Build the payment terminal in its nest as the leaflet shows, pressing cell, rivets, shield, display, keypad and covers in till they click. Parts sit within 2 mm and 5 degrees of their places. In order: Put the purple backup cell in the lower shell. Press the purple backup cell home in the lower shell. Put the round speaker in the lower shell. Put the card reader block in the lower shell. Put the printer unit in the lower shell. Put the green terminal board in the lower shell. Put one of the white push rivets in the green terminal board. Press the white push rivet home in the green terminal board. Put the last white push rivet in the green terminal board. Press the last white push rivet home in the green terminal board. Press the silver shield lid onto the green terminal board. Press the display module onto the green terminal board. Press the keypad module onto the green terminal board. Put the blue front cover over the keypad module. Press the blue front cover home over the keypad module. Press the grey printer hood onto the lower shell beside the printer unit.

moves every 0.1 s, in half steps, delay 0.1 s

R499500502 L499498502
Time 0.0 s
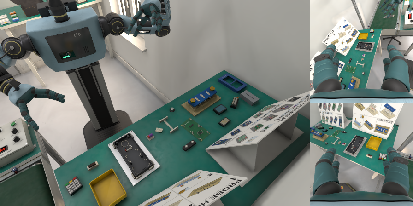C547 R397621355579551467456510411112t519434631i519566631m481566631r481434631e286623391 L483584430471548417421537549112t519566631i519434631m481434631r481566631e499622517

Le502504492
Le505512480
R497498501 Le506518469
Le507522463
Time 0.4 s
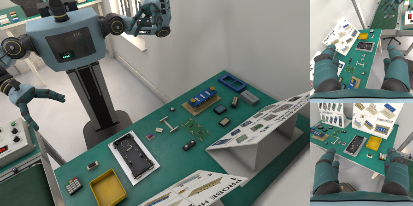C547 R397621355579551467456510411112t519434631i519566631m481566631r481434631e286623391 L483584430471548417421537549112t519566631i519434631m481434631r481566631e499622516

L497504498t500490500i500510500m500510500r500490500e505522462
L497516489503502499500t500488500i500512500m500512500r500488500e503518474
L497530477506504501500t500489500i500512500m500512500r500488500e500514484
L496546466511506501500t500489500i500511500m500511500r500489500
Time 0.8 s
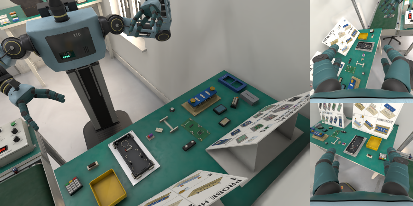C547 R397621355579551467456511411112t519434631i519566631m481566631r481434631e286623391 L483585429471548417421537549097t519556631i519443631m481443631r481557631e500626510

L498558455512508502500t500489500i500511500m500511500r500489500
L498570446515510502500t500489500i500511500m500511500r500489500
L496578441515510502500t500489500i500511500m500511500r500489500
L497584436516510500500t500489500i500511500m500511500r500489500
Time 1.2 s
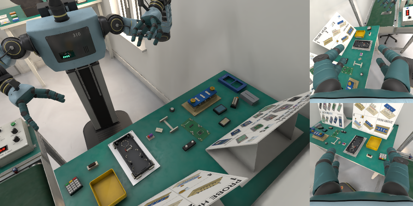C547 R397621355579551467456510411112t519434631i519566631m481566631r481434631e286623391 L483594421467553422423532555073t519544631i519455631m481455631r481545631e500626509

L496586434516510500500t500489500i500511500m500511500r500489500
L496586434518510501500t500488500i500511500m500511500r500489500
L497586432518510501500t500488500i500512500m500512500r500488500
L500588434518508501500t500488500i500512500m500512500r500488500e516472472
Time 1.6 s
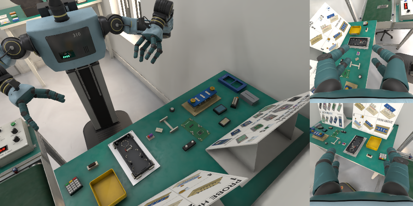C547 R397621355579551467456510411112t519434631i519566631m481566631r481434631e286623391 L482608411462560430427526563047t519530631i519467632m481467632r481533632e501623509

L500588434516508500500t500494500i500512500m500512500r500488500e510508449
L500588434516508500500t500495499i500506499m500506499r500494499e505534425
L497588432517508498500i500503499m500503499r500497499
L495588431518508496500t500492498i500509497m500509497r500491497
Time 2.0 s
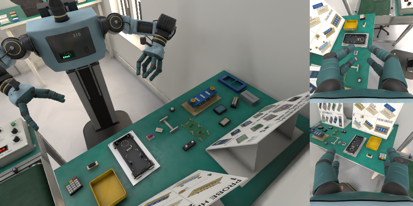C547 R397621355579551467456510411112t519434631i519566631m481566631r481434631e286623391 L482622401458566438430519569027t519521631i519478631m481478631r481522631e503622503

L495586431518508496500t500499499i500503499m500503499r500497499
L494586433518508496500t500495498i500510497m500510497r500490497
L494586433518508496500t500503501i500498501m500498501r500502501
L495588431516508495500
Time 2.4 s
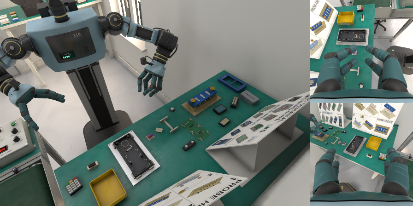C547 R397621355579551467456510411112t519434631i519566631m481566631r481434631e286623391 L482636390456573447434513574016t519516629i519485629m481485629r481515629e502628489

L495588431516506495500
L497588432516506495500
L496586434516506495500
L496584434516506495500
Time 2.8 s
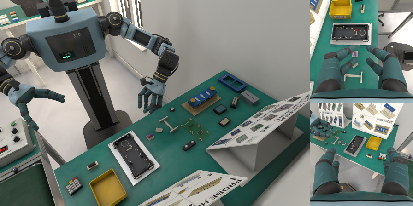C547 R397621355579551467456510411112t519434631i519566631m481566631r481434631e286623391 L482650379455578456437507577022t519519631i519481631m481481631r481519631e499632476

L496582438515506494500
L496576445512504495500
L498566455510504494500
L499556469
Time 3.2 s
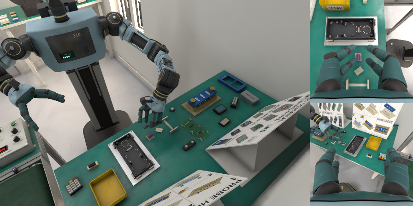C547 R397621355579551467456511411112t519434631i519566631m481566631r481434631e286623391 L481663369454582465440501580022t519519631i519481631m481481631r481519631e494634464

L499544481504500497500
hold
hold
hold
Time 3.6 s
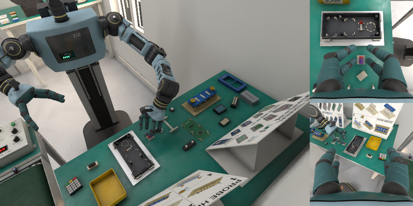C547 R397621355579551467456511411112t519434631i519566631m481566631r481434631e285623391 L481670366455583467441500580022t519519631i519481631m481481631r481519631e491634459

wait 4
L500498504
hold
hold
hold
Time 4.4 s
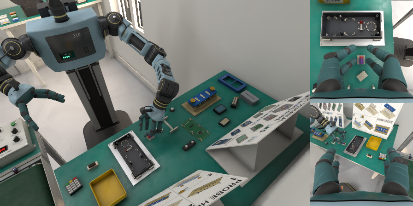C547 R397621355579551467456511411112t519434631i519566631m481566631r481434631e285623391 L481670366456583467440500580022t519519631i519481631m481481631r481519631e491635459

L499514502
L501530503
L501544503
L501548503500498500500
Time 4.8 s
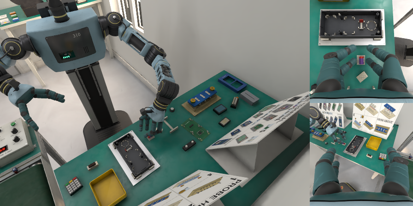C547 R397621355579551467456511411112t519434631i519566631m481566631r481434631e285623391 L481672366455583467440500580022t519519631i519481631m481481631r481519631e490635459

L501542503
L501534503
L498522503
hold
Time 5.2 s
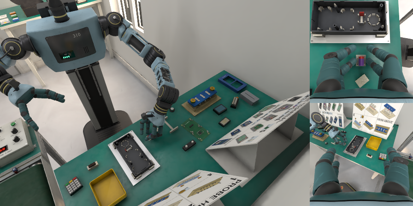C547 R397621355579551467456511411112t519434631i519566631m481566631r481434631e285623391 L481679366456583467440500580022t519519631i519481631m481481631r481519631e489637459

hold
Lt500496500i500504500m500504500r500496500
L501498503
Lt500496500
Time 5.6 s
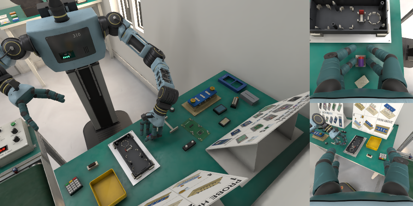C547 R397621355579551467456511411112t519434631i519566631m481566631r481434631e285623391 L481680366456583467440500580019t519518631i519482631m481482631r481518631e489638460

Lt500496500i500504500m500504500r500496500
Lt500499500i500501500m500501500r500499500
Lt500493497i500511496m500511496r500489496
Lt500485492i500523488m500524488r500476488
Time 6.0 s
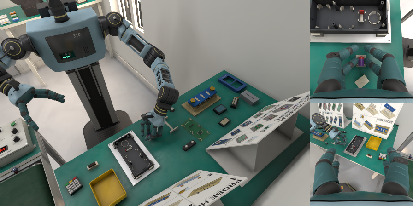C547 R397621355579551467456511411112t519434631i519566631m481566631r481434631e285623391 L481680366456583466440500580012t519514631i519486631m481485631r481514631e489638460

Lt500479489i500531481m500533481r500468481
Lt500485492i500523486m500532481r500471482
Lt500492497i500513494m500524488r500478489
Lt500499500i500503499m500515494r500487495
Lt500506502i500493502m500505498r500497499
L499496502t500506503i500492503m500504499r500498500
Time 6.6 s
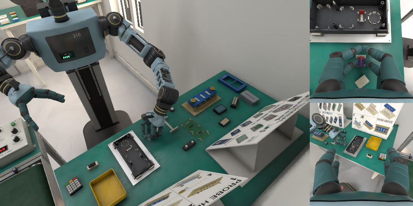C547 R397621355579551467456511411112t519434631i519566631m481566631r481434631e285623391 L481680366456583466440500580000t519507628i519495627m481486631r481512630e489638460

L499480502t500505502i500493502
L496460500t500496498i500506497m500514494r500488495
L481440489t500487494i500519490m500525488r500477488
L458432472t500483491i500524486m500529484r500472484
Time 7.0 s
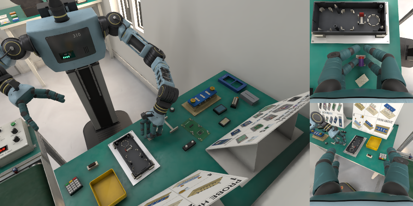C547 R397621355579551467456511411112t519434631i519566631m481566631r481434631e285623391 L481677366456583466440500580002t519510629i519492628m481487630r481512630e489637460

L427444450t500488494i500518489
L403462432t500495497i500509495m500520490r500480490
L395480425t500501501i500499501m500510496r500490496
L399492430t500507502i500491503m500502499r500498499
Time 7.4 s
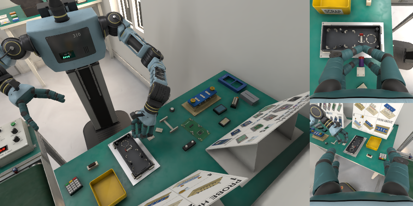C547 R397621355579551467456510411112t519434631i519566631m481566631r481434631e285623391 L470669358456583467440500580000t519507627i519496626m481488630r481512630e487635453

L424506448t500506502i500491503e456488448
L450518467e468492466
L477520485t500495498i500507497m500514494r500486494
Lt500484492i500523487m500527485r500473485
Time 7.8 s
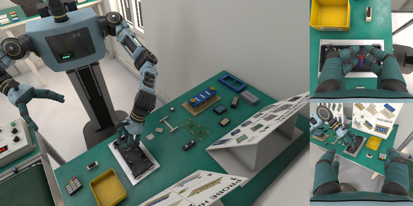C547 R397621355579551467456511411112t519434631i519566631m481566631r481434631e285623391 L459670349456583467440500580009t519513629i519488629m481486630r481514631e479633444

Lt500476486i500533476m500537474r500463473
L499500502500500500500t500482489i500526481m500536475r500464475
Lt500489494i500517489m500529482r500471482
L500498504t500495498i500508495m500521489r500479489
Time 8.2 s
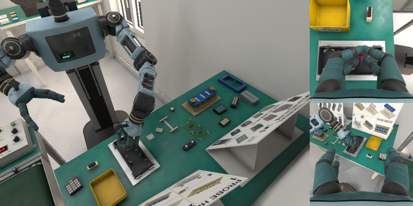C547 R397621355579551467456511411112t519434631i519566631m481566631r481434631e285623391 L458671349456583467440500580000t519507626i519497625m481488630r481512630e478633444

Lt500501501i500499500m500512495r500488495
Lt500508503i500490504m500503499r500497499
Lt500508503i500490504m500502500r500498500
Lt500506502
Lt500491497i500511495m500518492r500482492
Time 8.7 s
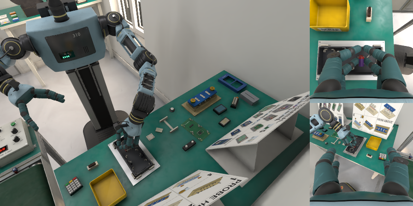C547 R397621355579551467456511411112t519434631i519566631m481566631r481434631e285623391 L458671349456583467440500580006t519513629i519490628m481487630r481513630e479633444

Lt500480489i500528483m500532480r500468480
Lt500476486i500534476m500538473r500462473
Lt500484490i500524483m500535475r500465475
Lt500491495i500515490m500528483r500472483
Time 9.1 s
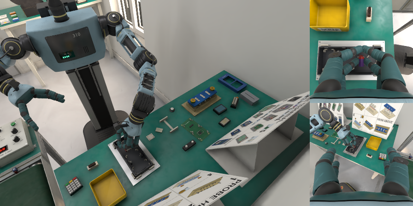C547 R397621355579551467456511411112t519434631i519566631m481566631r481434631e285623391 L458671349456583467440500580000t519507626i519497625m481488630r481512630e479633444

Lt500497498i500506496m500520490r500480490
Lt500503501i500497501m500511495r500489495
Lt500509504i500488505m500501500r500498500
Lr500498499
Lt500499500i500501500m500512495r500488495
Lt500484492i500522487m500528484r500472484
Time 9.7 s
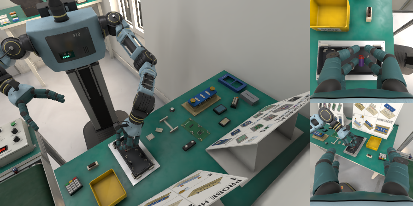C547 R397621355579551467456511411112t519434631i519566631m481566631r481434631e285623391 L458671349456583467440500580011t519515630i519487629m481486631r481513631e479633444

Lt500475485i500534475m500538473r500462473
Lt500481488i500527480m500537474r500464474
Lt500487493i500519487m500532479r500468479
Lt500493497i500510494m500525486r500476486
Lt500499500i500502499m500516492r500484492
Lt500506503i500493504m500507498r500494498
Lt500509504i500488505m500502500r500498500
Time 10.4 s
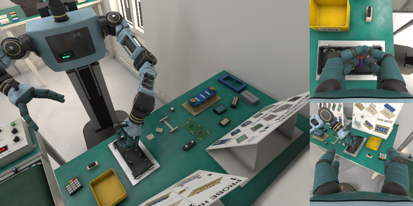C547 R397621355579551467456511411112t519434631i519566631m481566631r481434631e285623391 L458671349456583467440500580000t519507627i519496625m481488630r481512630e479633444

Li500490504m500502499
Lt500497498i500504498m500514494r500486494
Lt500483491i500523487m500528484r500472484
Lt500475485i500534476m500538473r500462473
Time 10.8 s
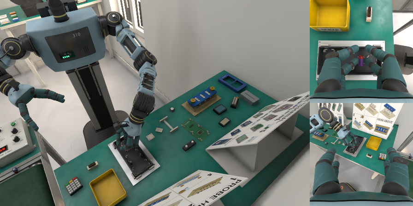C547 R397621355579551467456511411112t519434631i519566631m481566631r481434631e285623391 L458671349456583467440500580011t519514630i519488629m481487630r481513631e479633444

Lt500481489i500527481m500537474
Lt500488494i500518488m500532480r500468480
Lt500494498i500510495m500524487r500476487
Lt500500501i500501500m500516493r500484493
Lt500506503i500492504m500506498r500494498
Lt500509503i500488504m500502499r500498499
L501500503t500507502m500502499
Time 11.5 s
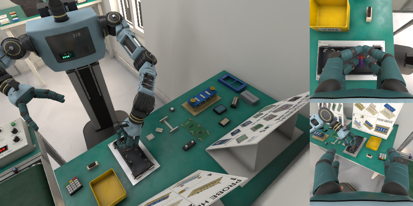C547 R397621355579551467456511411112t519434631i519566631m481566631r481434631e285623391 L458671349456583467440500580000t519509628i519495626m481487630r481513630e479633444

L501502503497500501500t500494497i500508496m500517492r500482492
L501506503t500480490i500526484m500531481r500469481
L501508503t500475486i500534477m500538474r500463474
L501510503t500483490i500524483m500537474
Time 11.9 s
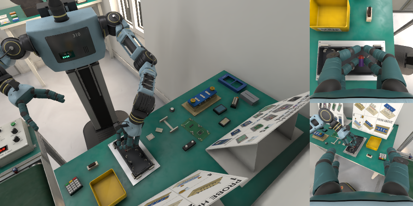C547 R397621355579551467456511411112t519434631i519566631m481566631r481434631e285623391 L458671349456583466440500580000t519508627i519496625m481487630r481512630e479633444

L501512503t500490495i500515491m500530482r500471482
L501512503t500496498i500507496m500522489r500478489
L501512503t500502501i500498501m500513494r500487494
L501512503t500508504i500489505m500503499r500497499
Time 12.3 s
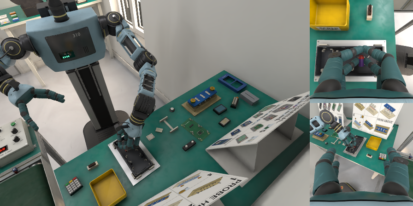C547 R397621355579551467456511411112t519434631i519566631m481566631r481434631e285623391 L458673349455583466440500580000t519507626i519497624m481488630r481512630e478634444

L501512503t500509504i500488505m500502500r500498500
L499512502t500506502i500491504m500502499r500498499
L499512502t500491496i500512494m500519491r500481491
Lt500478488i500529482m500533479r500467479
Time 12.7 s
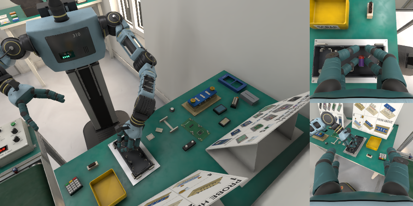C547 R397621355579551467456511411112t519434631i519566631m481566631r481434631e285623391 L458675349455583466440500580013t519516630i519487629m481486631r481514631e478635444

Lt500476487i500532478m500536476r500464475
Lt500491495i500515490m500526485r500474485
Lt500506502i500495502m500507497r500493497
Lt500515505i500482506m500494501r500506501
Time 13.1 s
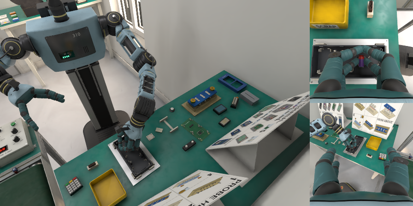C547 R397621355579551467456511411112t519434631i519566631m481566631r481434631e285623391 L458676349455583466440500580000t519507626i519497624m481488630r481512630e478635444

Lt500515505i500480507m500493502r500508502
Lt500510503i500485505m500492501r500508501
Lt500503501m500495501
Li500499501m500498500r500507501
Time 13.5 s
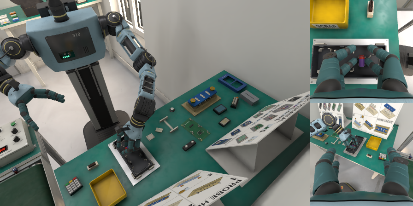C547 R397621355579551467456511411112t519434631i519566631m481566631r481434631e285623391 L458676349455583466440500580026t519522631i519479631m481481631r481516630e478635444

Lt500499500m500501500
Lm500501500r500507502
Lt500499500i500501500r500508502
Lt500499500
L500500504t500499500i500501500r500509502
L500498504
L500494504t500499500i500501500r500510503
L499490506502498501500i500501500
L499486506r500510503
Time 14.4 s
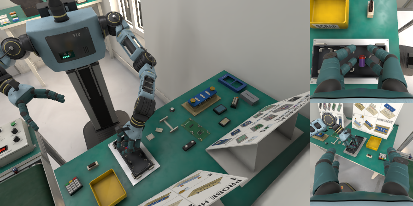C547 R397621355579551467456511411112t519434631i519566631m481566631r481434631e285623391 L458676349456583466440500580024t519520631i519480631m481481631r481517630e478635444

L500484504r500501500
L501482503r500495499
L501484503
Lr500495499
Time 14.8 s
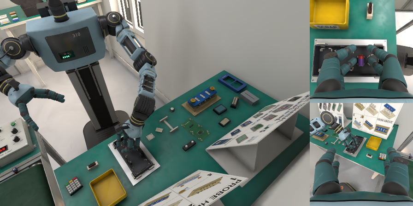C547 R397621355579551467456511411112t519434631i519566631m481566631r481434631e285623391 L458674349456583466439500579023t519519631i519481631m481481631r481524632e478634444

L500492504
hold
Lt500495500i500505500m500505500r500494500
hold
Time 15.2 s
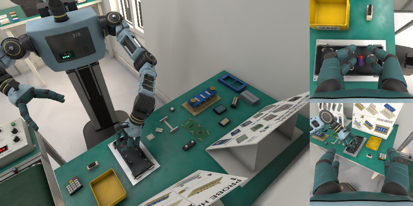C547 R397621355579551467456511411112t519434631i519566631m481566631r481434631e285623391 L458673349455583466439500579023t519519631i519481631m481481631r481519631e478634444

Lt500495500i500505500m500505500r500494500
Lt500495500i500505500m500505500r500494500
Lt500495500i500505500m500505500r500494500
Lt500495500i500505500m500505500r500494500
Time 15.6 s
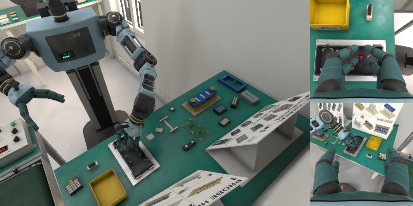C547 R397621355579551467456511411112t519434631i519566631m481566631r481434631e285623391 L458673349455583466439500579012t519514631i519486631m481486631r481513631e478634444

Lt500495500i500505500m500505500r500494500
Lt500495500i500505500m500505500r500494500
L501500503t500495500i500505500m500505500
L501504503t500497498i500505498m500505498r500494497
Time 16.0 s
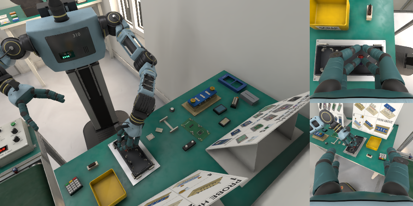C547 R397621355579551467456511411112t519434631i519566631m481566631r481434631e285623391 L458673349455583466439500579000t519507631i519492631m481491631r481507632e478634444

L501508503t500495497i500508496m500508496r500491495
L501512503t500496498i500506497m500507497r500492497
L501514503
L501516503
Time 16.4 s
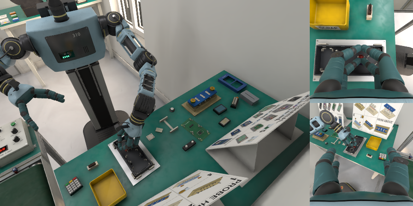C547 R397621355579551467456511411112t519434631i519566631m481566631r481434631e285623391 L458673349455583466439500579000t519506630i519494631m481492631r481505631e478634444

L501518503
hold
Li500505498r500493497
L501506503t500497499r500494497
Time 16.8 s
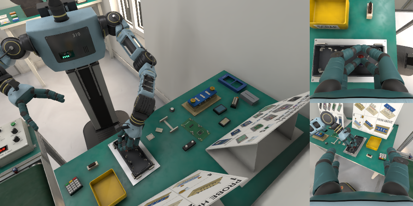C547 R397621355579551467456511411112t519434631i519566631m481566631r481434631e285623391 L458675349456583466439500579000t519506631i519493631m481492631r481505632e478635444

L502500501
L501496503m500506498
L501492503
L501486503499500502500i500504498
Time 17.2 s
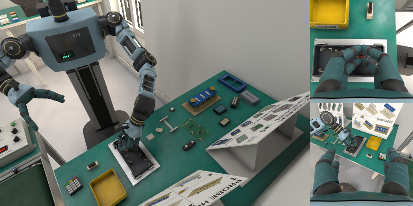C547 R397621355579551467456511411112t519434631i519566631m481566631r481434631e285623391 L458674349456583466439500579000t519506631i519493631m481493631r481505632e478635444

hold
Lr500495497
hold
Lt500498498
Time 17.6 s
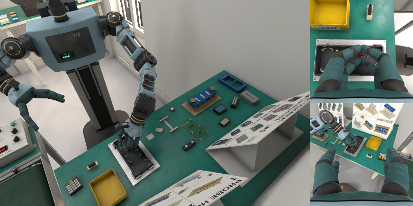C547 R397621355579551467456511411112t519434631i519566631m481566631r481434631e285623391 L458673349455583466439499579000t519506631i519493631m481493631r481505631e478634444

Lt500498499
Lm500505498r500495498
L500496504t500498499
L506486510500494500500t500501499i500500499m500501498r500499498
L514474519498488499500t500509500i500492500m500492499r500508500
L532472536498474499500t500515501i500485501m500485500r500516500
L548478554500460500500t500514501i500486501r500516501
